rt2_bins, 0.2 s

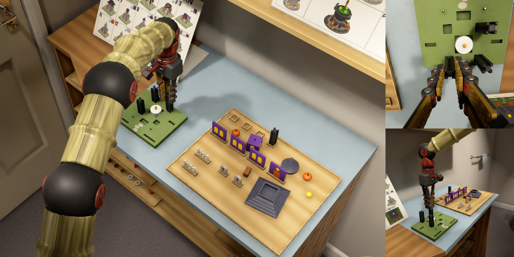R 805 37 89, 1 0 -100, 41 91 1, 17. Base. Camera -185 -347 1305, 58 18 -80, 29 -96 0

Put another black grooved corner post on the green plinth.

0 128 126 128 128 128 128 231 128 128 128
